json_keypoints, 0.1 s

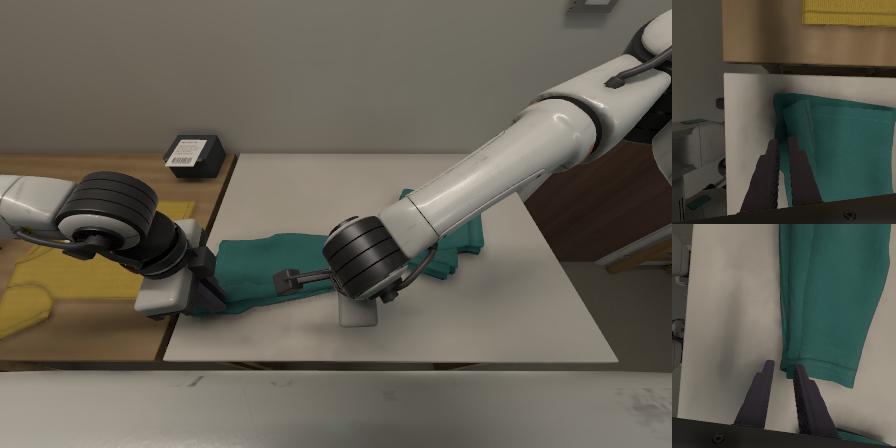R 312 -26 848, 26 0 -96, 96 3 26, 26. L 282 222 851, -2 1 -100, 98 18 -2, 12. Base. Head 0 54. Camera 143 0 1290, 58 0 -81, 0 -100 0
{"right": {"points": [280.2, -25.6, 963.9, 290.0, -26.5, 842.2, 333.9, -25.0, 854.2]}, "left": {"points": [284.2, 220.7, 971.1, 297.5, 224.5, 850.8, 265.6, 218.8, 851.4]}, "base": [0.0, 0.0, 0.000], "head": [0.001, 0.949]}

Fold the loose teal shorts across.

{"right": {"points": [277.2, -27.8, 979.8, 280.4, -27.6, 857.5, 326.9, -27.3, 868.0]}, "left": {"points": [281.7, 219.5, 988.6, 296.1, 223.2, 867.3, 250.3, 216.9, 870.5]}, "base": [0.1, 0.0, 0.000], "head": [0.002, 0.949]}
